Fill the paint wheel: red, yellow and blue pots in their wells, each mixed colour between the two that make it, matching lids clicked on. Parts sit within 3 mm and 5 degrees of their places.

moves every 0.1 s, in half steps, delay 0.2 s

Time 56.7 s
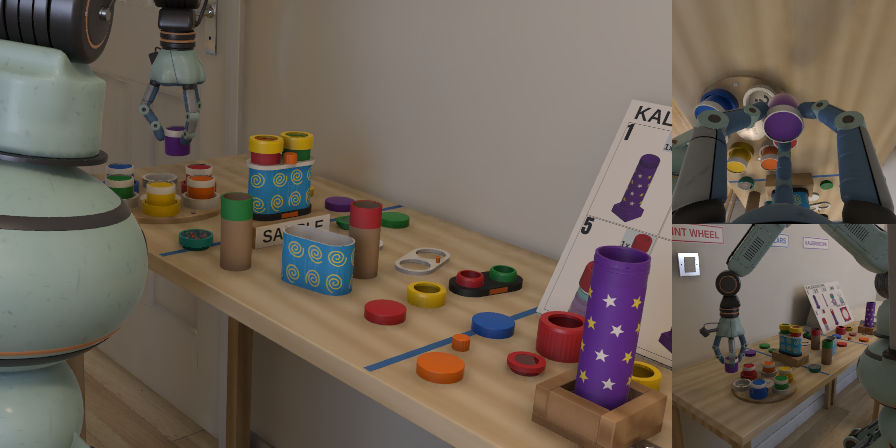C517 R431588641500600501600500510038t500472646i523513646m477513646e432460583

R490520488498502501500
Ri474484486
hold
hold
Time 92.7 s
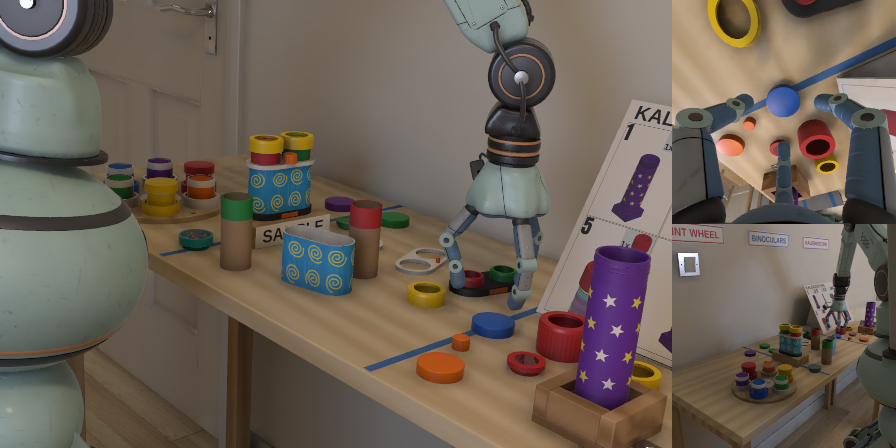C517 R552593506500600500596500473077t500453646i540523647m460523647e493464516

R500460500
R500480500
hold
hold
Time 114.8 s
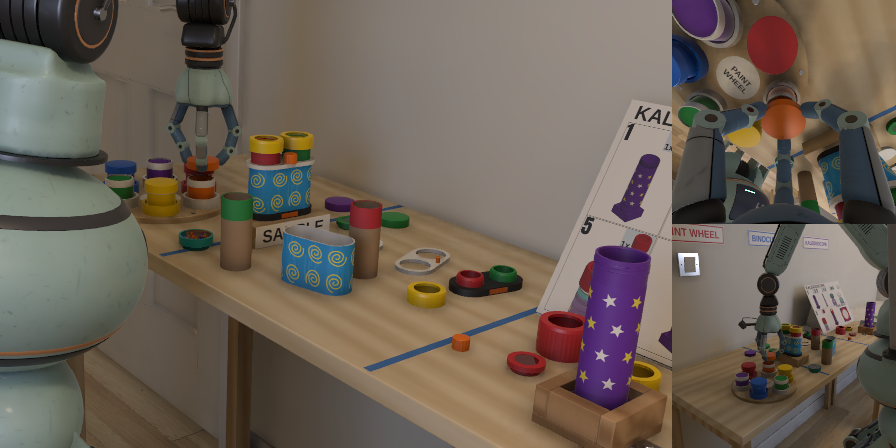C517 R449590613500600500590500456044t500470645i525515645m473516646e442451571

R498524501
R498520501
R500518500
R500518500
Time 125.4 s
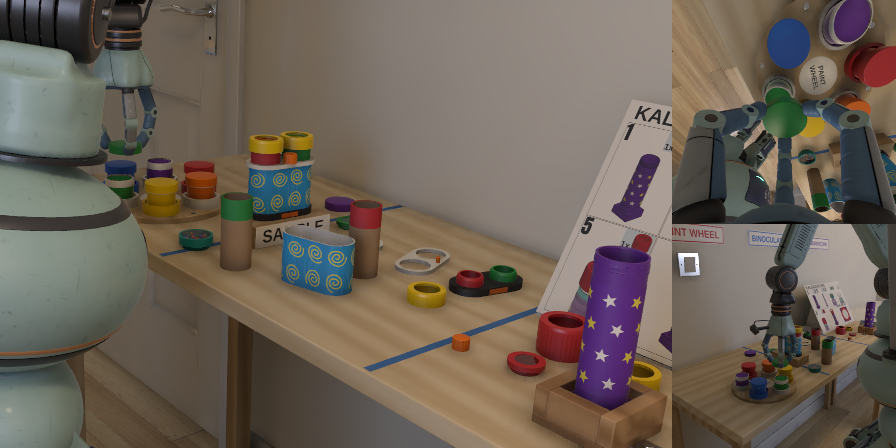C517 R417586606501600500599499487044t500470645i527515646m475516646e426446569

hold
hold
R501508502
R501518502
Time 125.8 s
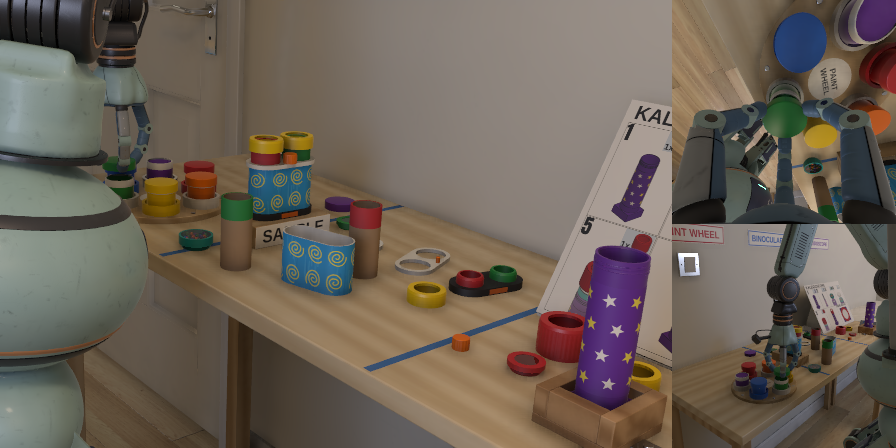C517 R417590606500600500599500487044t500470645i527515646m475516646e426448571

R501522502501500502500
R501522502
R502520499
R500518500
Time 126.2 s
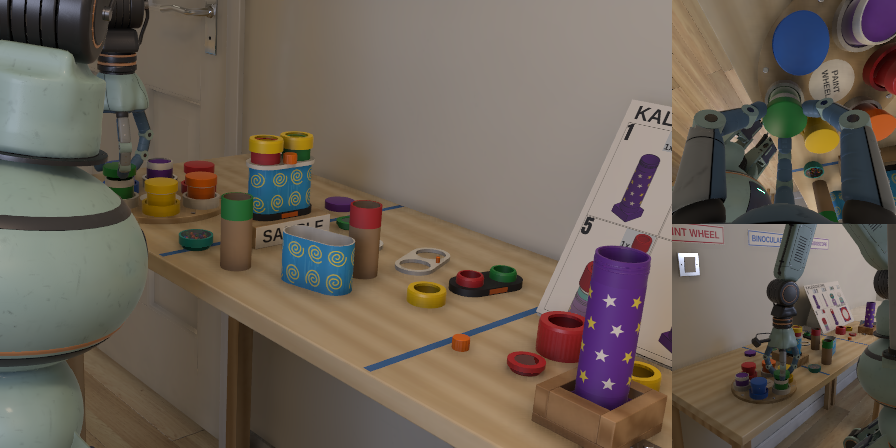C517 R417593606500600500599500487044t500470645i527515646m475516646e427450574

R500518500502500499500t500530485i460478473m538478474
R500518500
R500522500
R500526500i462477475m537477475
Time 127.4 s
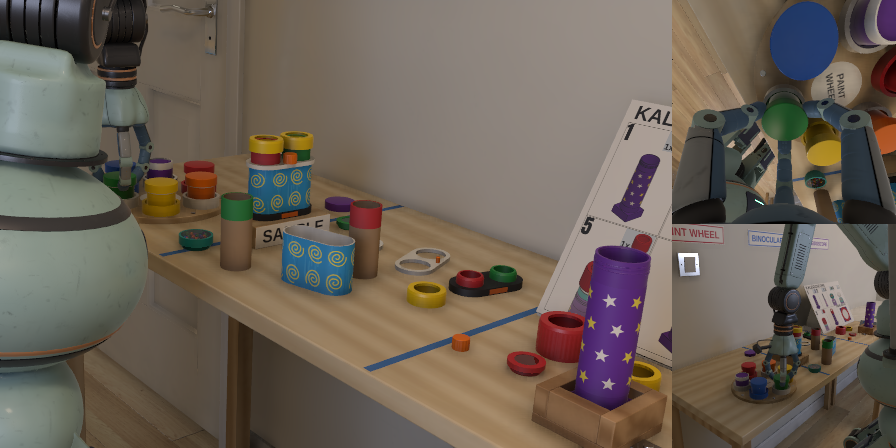C517 R417597606500600501599500487044t500470645i527516645m476515644e426453577

R500484500
R500488500
hold
hold
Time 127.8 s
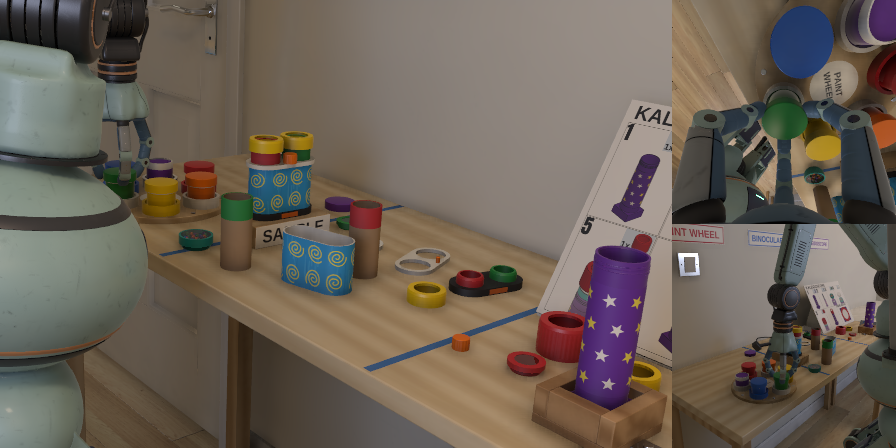C517 R417595606500600501599500487044t500470645i527516645m475514645e427451575

hold
R500508500
R500516500
R500518500
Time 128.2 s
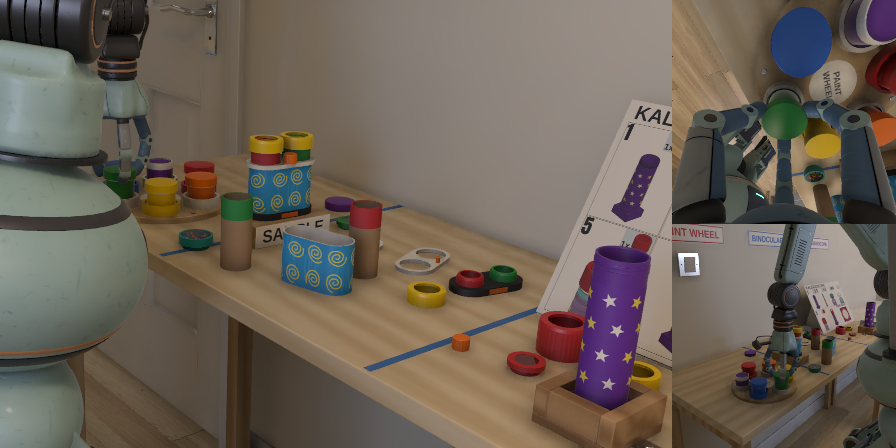C517 R417595606500600501599500487044t500470645i527516645m475514645e426451575

R500514500
hold
hold
R500504500t500524490i470481483m530484483
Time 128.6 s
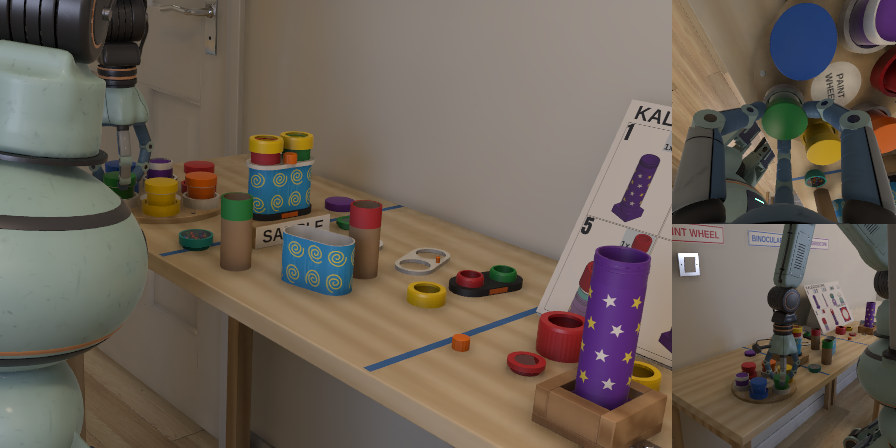C517 R417597606500600501599500487044t500470645i527516645m475514645e426453577

R500502500t500508497i489493496m511494496
R500500500t500499500i501500500m499500500
Rt500497500i502501500m498501500
R500502500t500497500i502501500m498501500
Ri501501500
hold
Rt500501500
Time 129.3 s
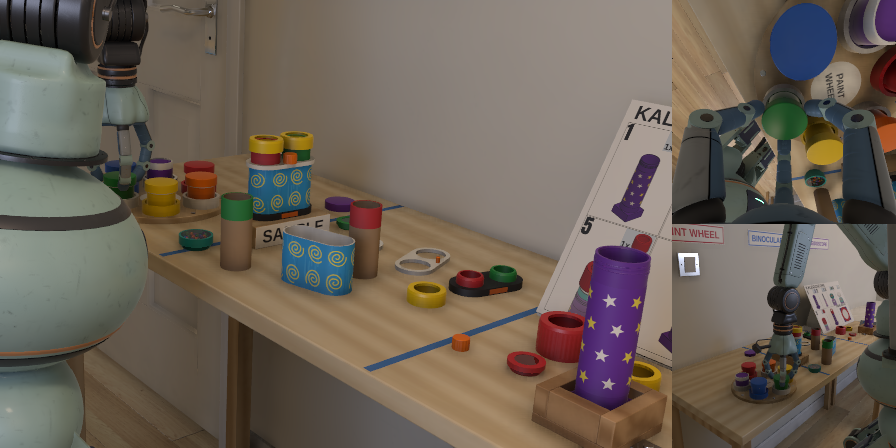C517 R417597606500600501599500487051t500466645i530518646m472516645e426453577

R500486500t500490501i509505501m489506501
R500464500t500489501i510505501m488507501
R503444500t500489501
R508432503i505502500
R526438515m497501500
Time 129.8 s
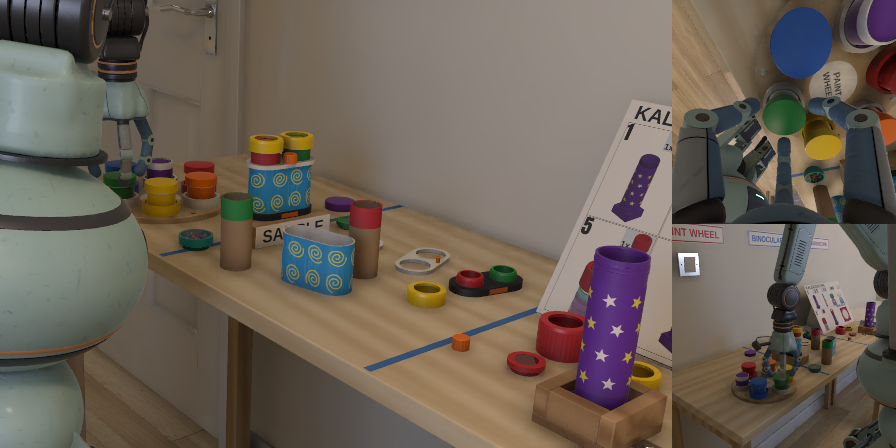C517 R417592606500600501599500487070t500457646i537522647m464521646e427448571

R556458531
R579478543
R591494548
R595506550499500498500
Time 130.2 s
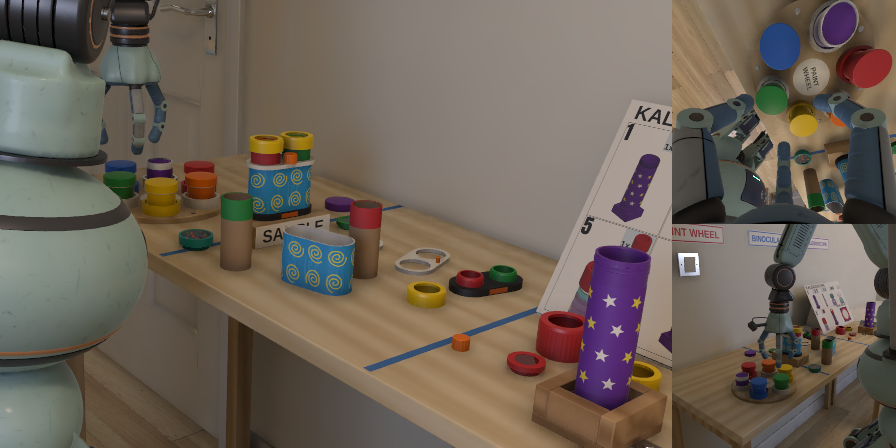C517 R426580611500600501599500487076t500454646i540523647m460523646e432444565

R596512547
R599512542
R601512535
R603512528
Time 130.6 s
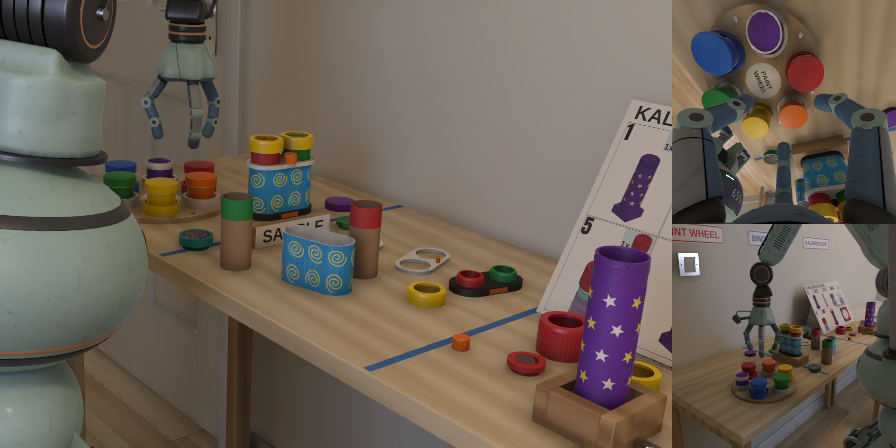C517 R447582622500600500599500487077t500454646i540523647m460523646e441450570

R606514523
R605514513
R606512507
R606512501499500498500
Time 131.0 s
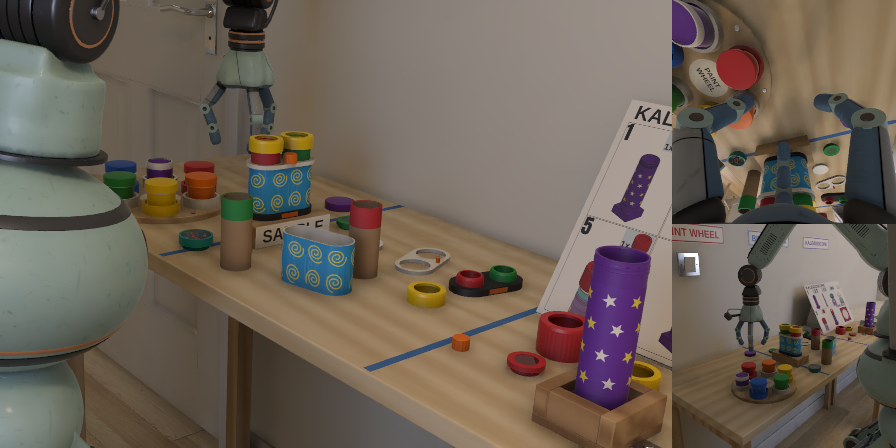C517 R470584628500600500599500487077t500454646i540523647m460523646e452457574

R608518497
R601528495
R591540496
R570548498
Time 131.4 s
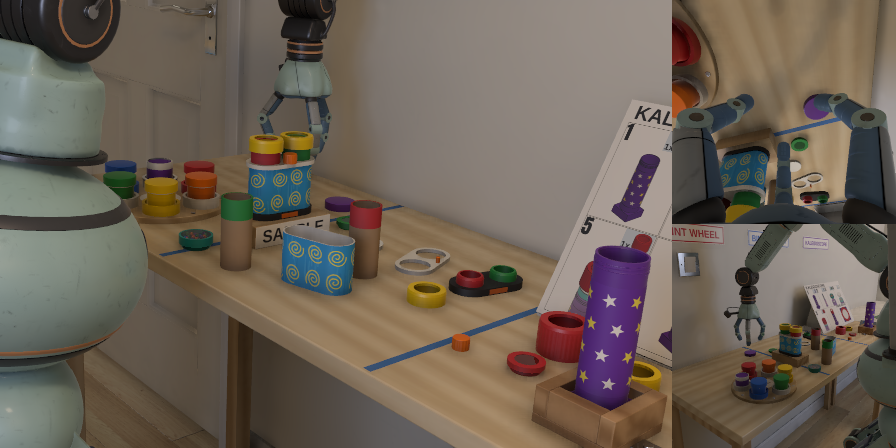C517 R494588628499600499599500487077t500454646i540523647m460523646e463466575

R538552499
R510538499
R502518499
hold
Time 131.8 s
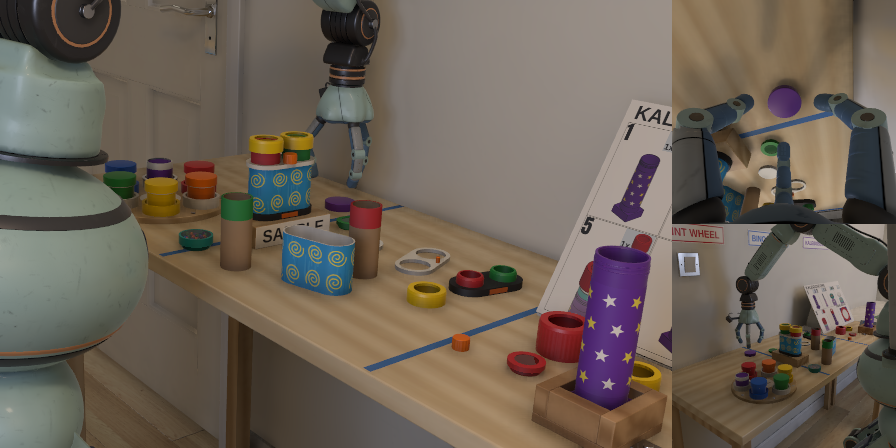C517 R506598627499600499599500487077t500454646i540523647m460523646e470475577

hold
hold
R497510500t500505500i496498500m504498500
R499522498
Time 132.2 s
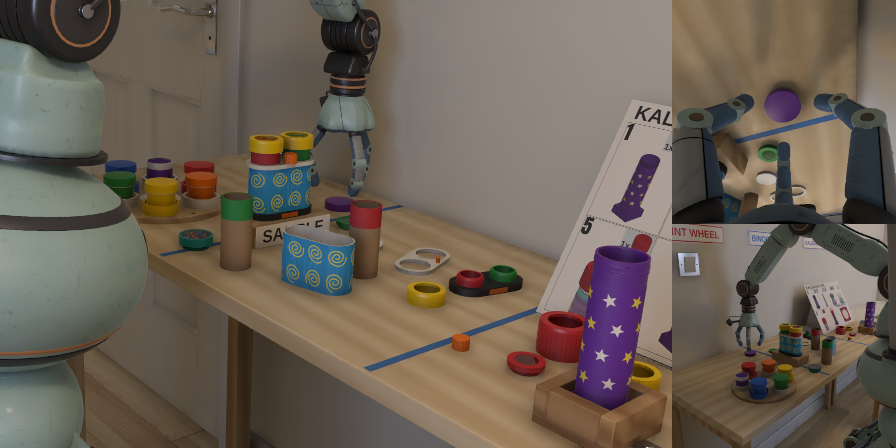C517 R506600627500600499599500487077t500454646i540523647m460523646e470475578

R499530498t500505500i496498500m504498500
R500528500503500500500t500505500i496498500m504498500
R499524498t500505500i496498500m504498500
R499516498500500500500t500505500i496498500m504498500
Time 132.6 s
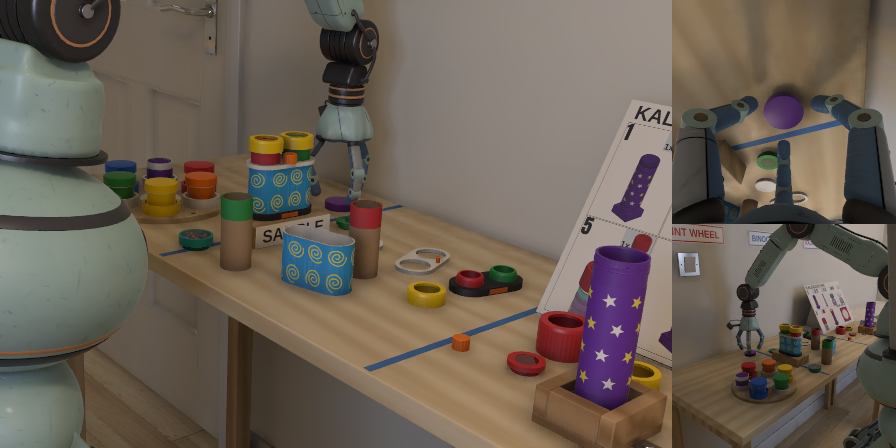C517 R506605627500600500599500487067t500459646i536521647m464521646e471478579

R500508500t500505500i496498500m504498500
Rt500505500i496497500m504498500
Rt500505500i496497500m504498500
Rt500505500i496497500m504498500
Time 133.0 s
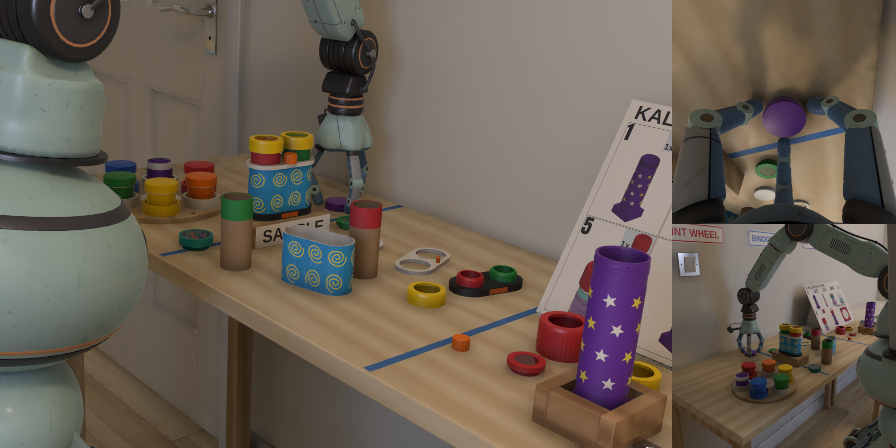C517 R506607627500600500599500487056t500466646i532518647m468518646e472480580

Rt500505500i495498500m504498500
Rt500502500i498499500m504498500
Rt500506498i492495497m507496498
Rt500519492i476486488m523486489
R500496500t500530485i463478477m536479478
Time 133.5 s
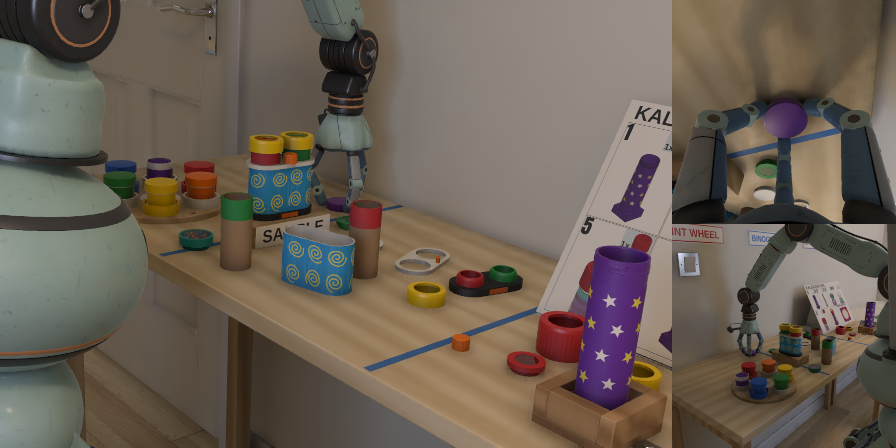C517 R506607627500600500599500487048t500470647i529517647m472517647e472480579

R500478500t500533482i460477473m539477473
R498456501t500532483i461477474m539478474
R493442501
R480440501
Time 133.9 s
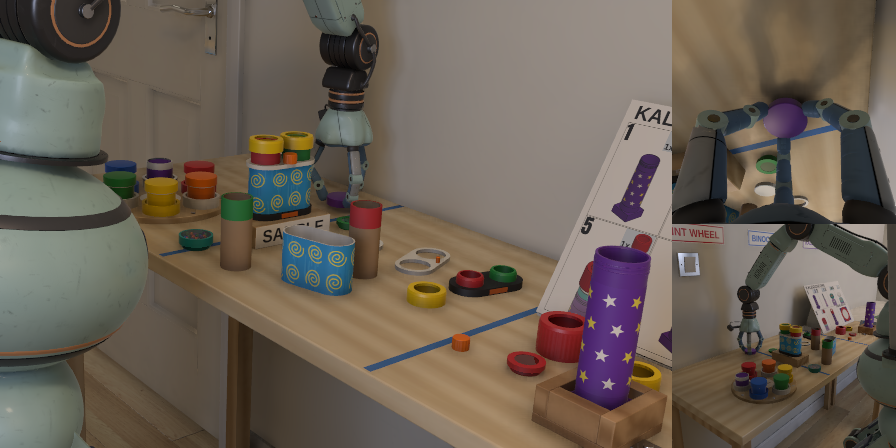C517 R506602627500600500599500487044t500472645i527516646m473515646e470476578

R453446506
R425456511
R410468511
R403476512
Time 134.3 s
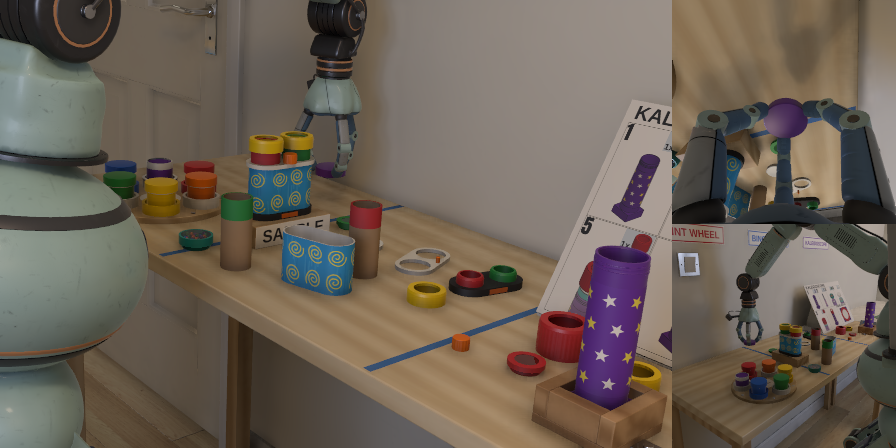C517 R496591628500600500599500487044t500472645i527516646m473516646e463466575

R397480515
R397484515
R398486513
R398486513
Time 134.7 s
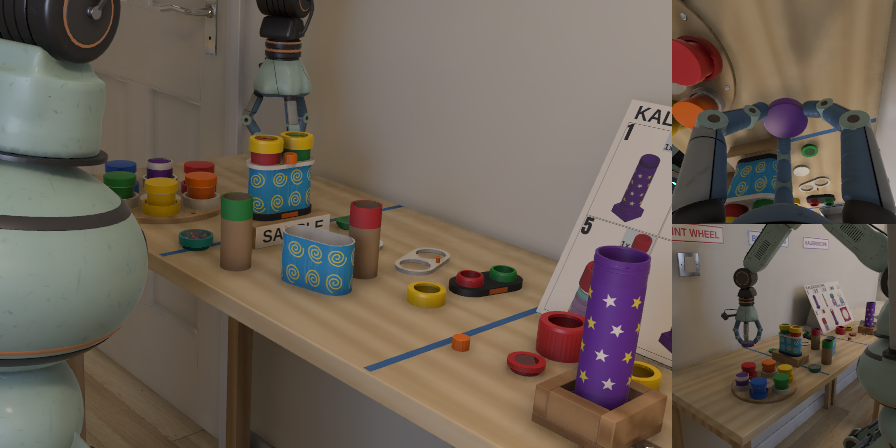C517 R474586631501600500599499487044t500472645i527516646m473516646e452459576

R397486515
R398488513
R398490513
R398496513
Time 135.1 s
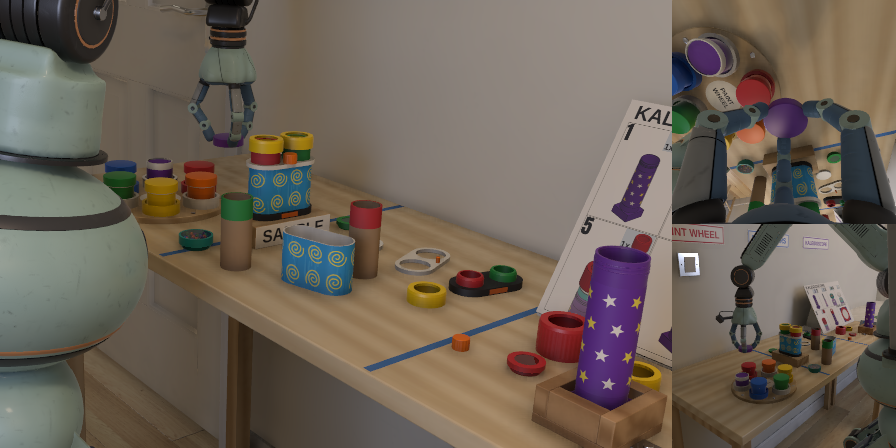C517 R451583634501600500599499487044t500472645i527516646m473516646e441455576

R404506514
R417516511501498502500
R446528507
R477536504
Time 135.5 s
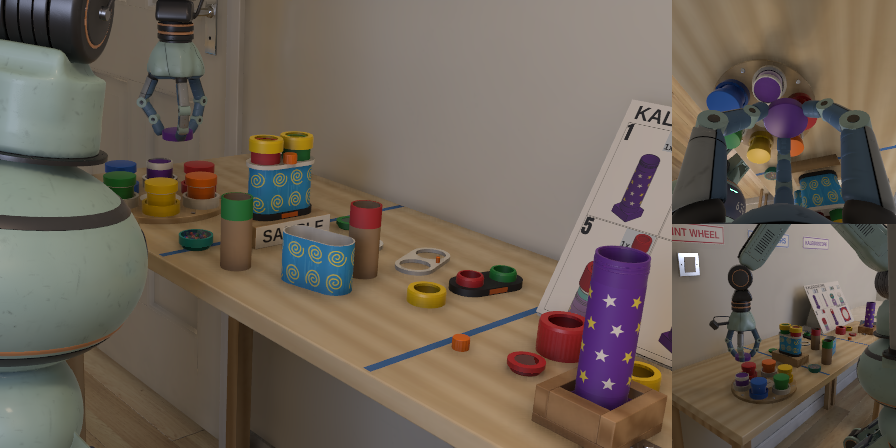C517 R430584636501600500599499488044t500472645i527516646m473516646e432455579

R494524502
hold
R500500500
hold
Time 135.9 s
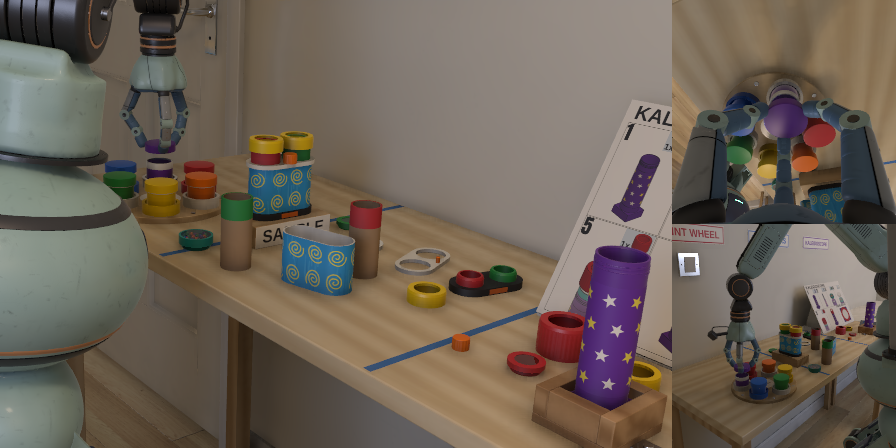C517 R427589637500600501599500488044t500472645i527516646m473516646e430458582

R500502500
R500510500498500501500
R497518500
R497522500
R500524500i462476475m539479474
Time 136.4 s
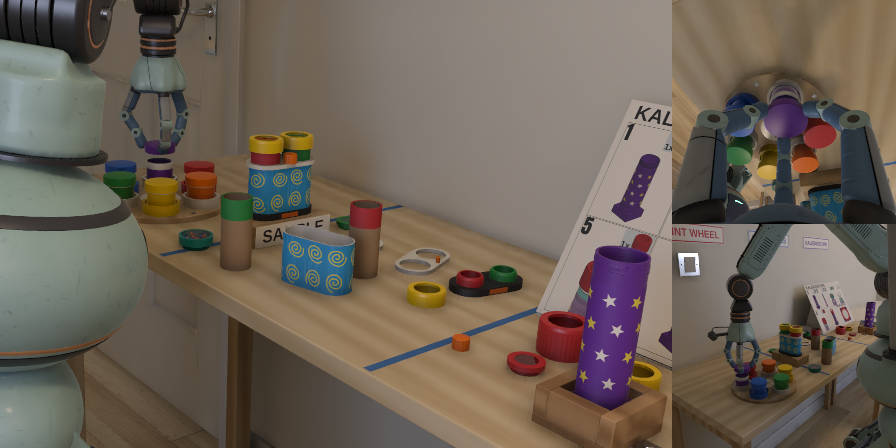C517 R427590637500600500599500488044t500472645i527516646m473516646e431460583

R500522500
R500518500
R500518500
R500518500
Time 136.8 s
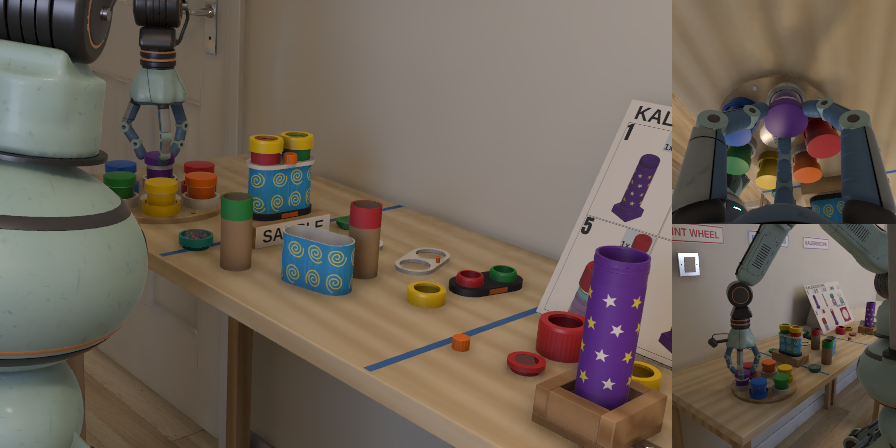C517 R427595637500600500599500488044t500472645i528515646m474516646e431462586

R500522500
R500526500
R500526500i460478474m536477476
R500528500
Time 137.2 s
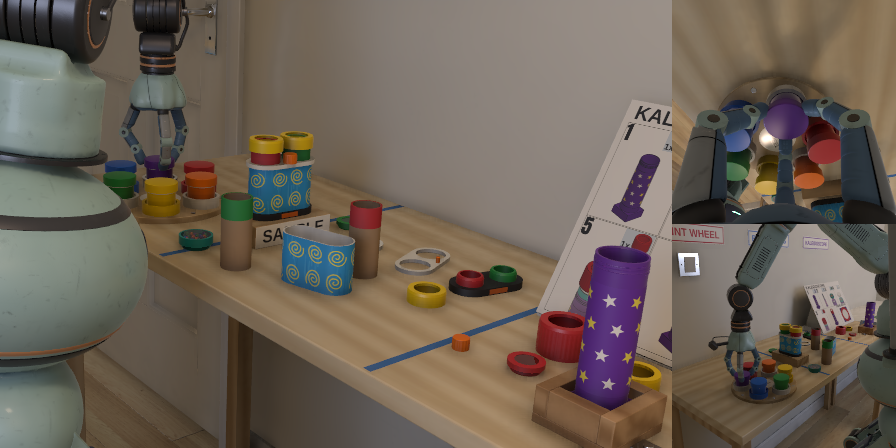C517 R427597637500600500599500488044t500472645i528515645m475517644e431463587

hold
R500524500
R500514500
R500502500
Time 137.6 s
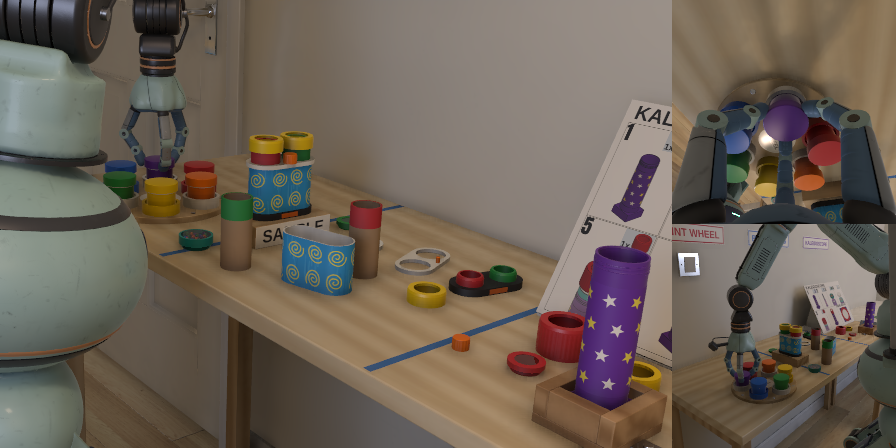C517 R427597637500600500599500488044t500472645i527515645m474517644e431464587

R500494500
R500486500
R499484498
R499488498
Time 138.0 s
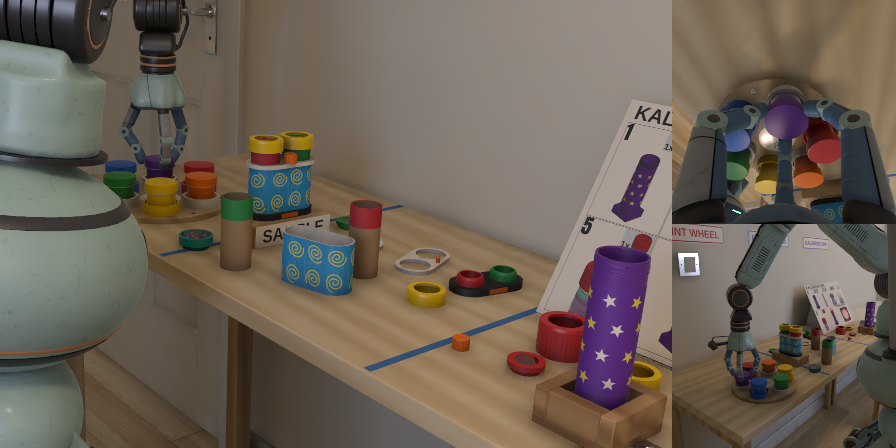C517 R427595637500600500599500488044t500472645i527516646m473517645e431462586

hold
hold
hold
R500508500
R500514500
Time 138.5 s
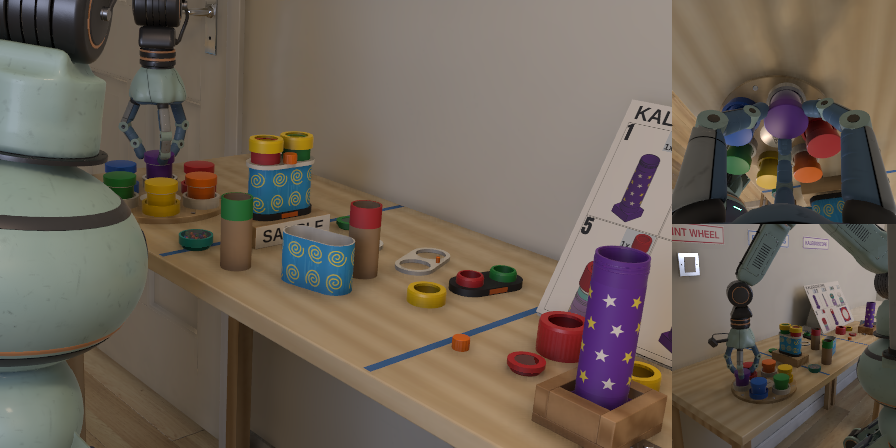C517 R427594637500600500599500488044t500472645i527516646m473517645e431461585

R500514500
R500510500
R500506500
hold
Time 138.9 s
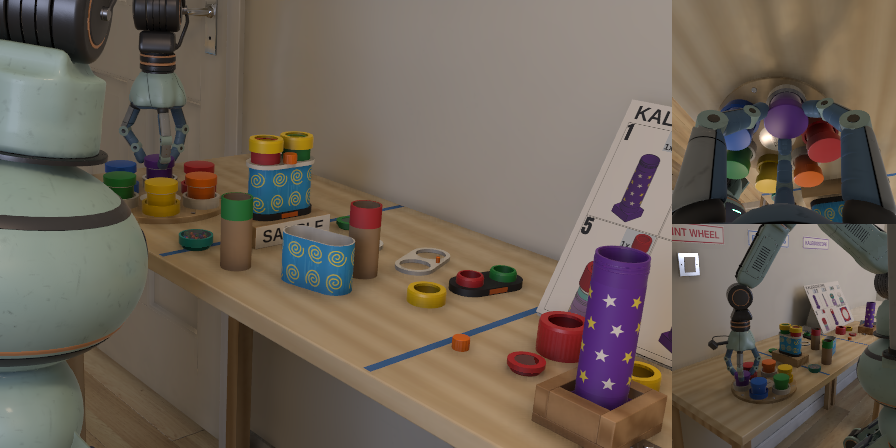C517 R427596637500600500599500488044t500472645i527516645m473517645e431463586

hold
R502502499t500516493i478487490m521488491
Rt500499500i499500500m501500500
Rt500498500i501501500m498501500
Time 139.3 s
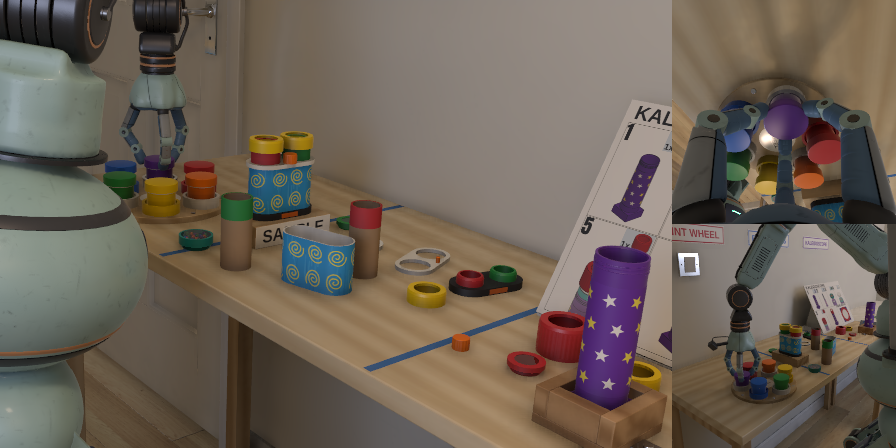C517 R427596637500600500599500488045t500472645i527516646m473517645e431463586

R499502498t500497500i503502500m497502500
Rt500498500i502502500
Rt500498500m498501500
R500498500t500493500i504503500m495503500
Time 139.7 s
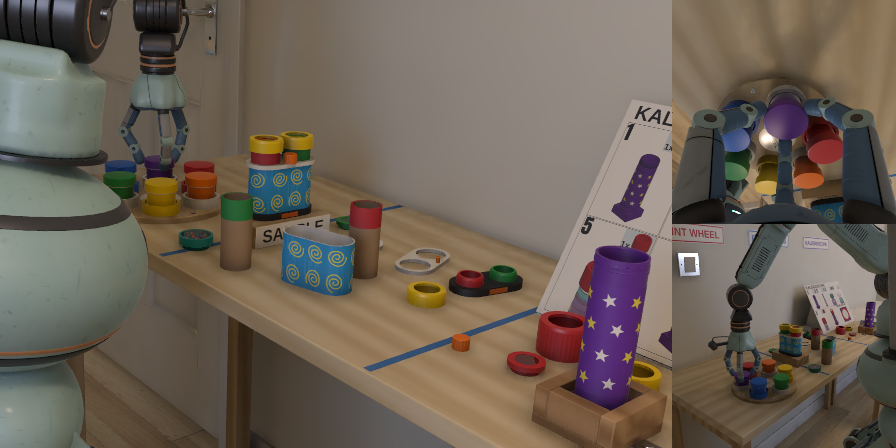C517 R427597637500600500599500488052t500468645i531517646m471519645e431463586

R500482500t500480501i515509500m484508501
R500462500
R499440498t500487501i511506500m489505501
R499424496t500495500
R499420483
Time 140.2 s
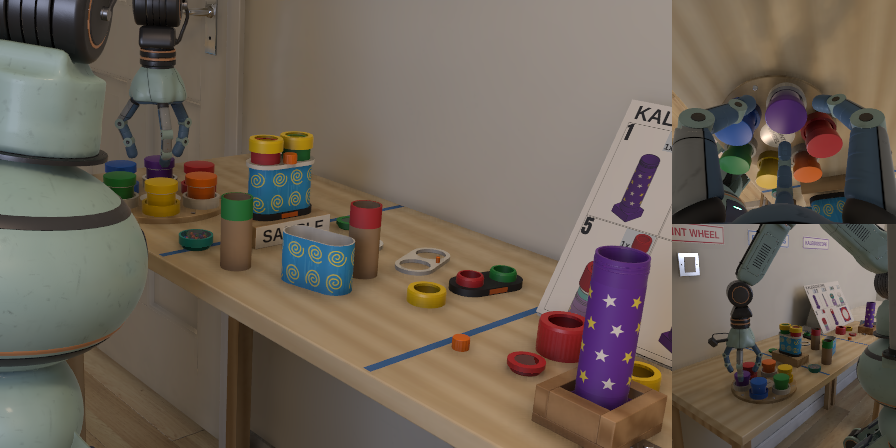C517 R427591637500600500599500488084t500450646i543525646m457526646e430458582

R500424469m499500500
R498434454499500498500t500499500
R497448444
R497466450
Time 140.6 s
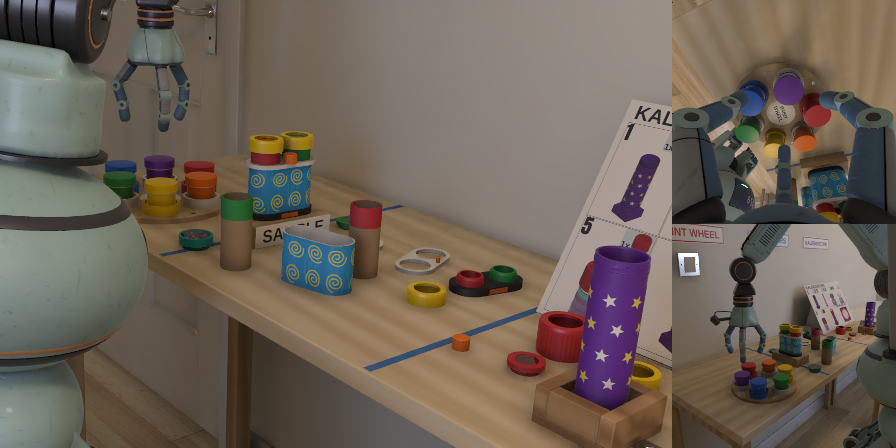C517 R426574632500600501599500488089t500447646i546526646m455526646e430447569

R497480463
R499490480
hold
hold
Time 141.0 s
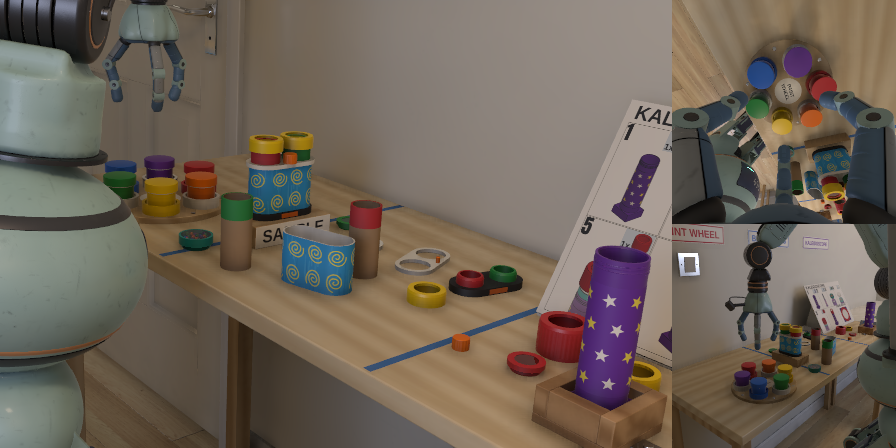C517 R426567622500600500599500488090t500447647i546526646m454526646e430441561

hold
hold
hold
hold
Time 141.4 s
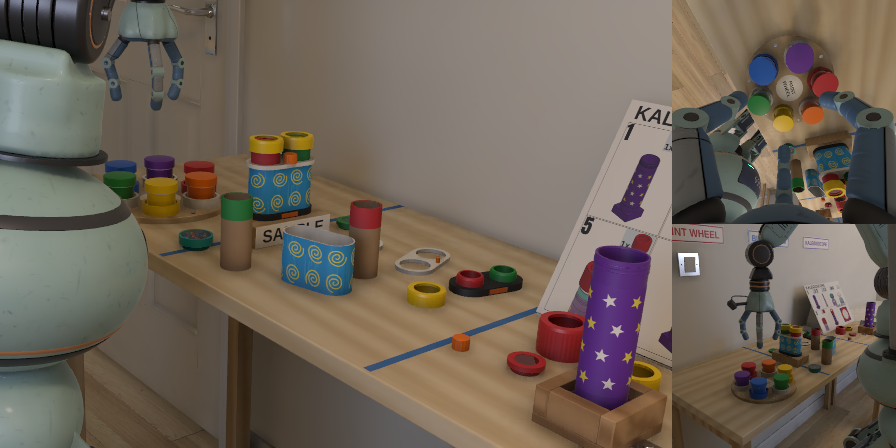C517 R426566622500600500599500488090t500447647i546526646m454526646e430441561

hold
hold
hold
hold
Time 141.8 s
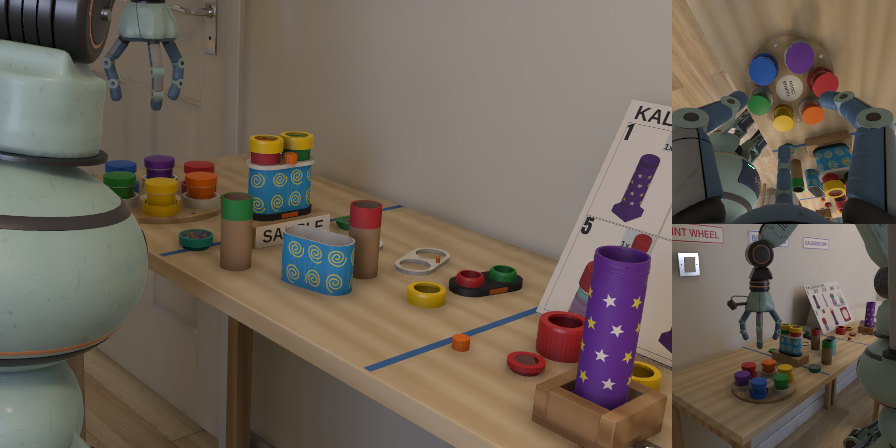C517 R426566622500600500599500488090t500447647i546526646m454526646e430441561

hold
hold
hold
hold
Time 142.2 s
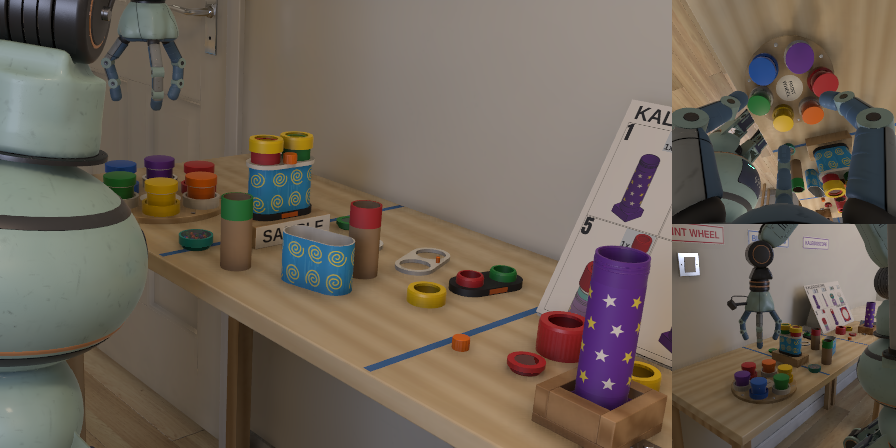C517 R426566622500600500599500488090t500447647i546526646m454526646e430441561

done
